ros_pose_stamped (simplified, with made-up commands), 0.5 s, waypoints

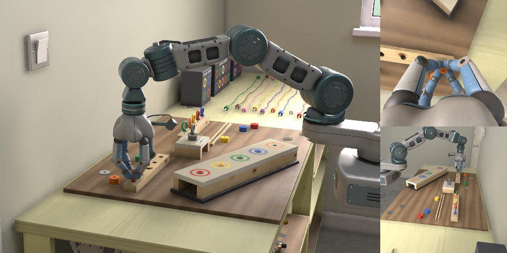R 670 250 56, 0 0 -100, 57 82 0, 6, tips 0 -12 155, 11 0 156, 0 13 156, -14 0 156. Base. Camera 112 1625 614, 27 -92 -28, -96 -29 3
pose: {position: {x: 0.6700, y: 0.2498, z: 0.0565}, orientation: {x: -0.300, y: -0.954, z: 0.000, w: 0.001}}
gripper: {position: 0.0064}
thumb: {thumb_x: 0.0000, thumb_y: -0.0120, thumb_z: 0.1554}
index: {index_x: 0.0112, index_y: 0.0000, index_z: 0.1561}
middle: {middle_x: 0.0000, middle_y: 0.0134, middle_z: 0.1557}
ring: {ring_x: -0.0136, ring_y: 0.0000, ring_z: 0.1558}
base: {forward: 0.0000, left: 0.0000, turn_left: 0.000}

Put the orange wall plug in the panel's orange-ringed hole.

pose: {position: {x: 0.6662, y: 0.2449, z: 0.0833}, orientation: {x: -0.294, y: -0.956, z: 0.001, w: -0.002}}
gripper: {position: 0.0000}
thumb: {thumb_x: 0.0000, thumb_y: -0.0055, thumb_z: 0.1519}
index: {index_x: -0.0010, index_y: 0.0000, index_z: 0.1491}
middle: {middle_x: 0.0000, middle_y: 0.0031, middle_z: 0.1501}
ring: {ring_x: -0.0017, ring_y: 0.0000, ring_z: 0.1496}
base: {forward: 0.0002, left: 0.0000, turn_left: 0.001}
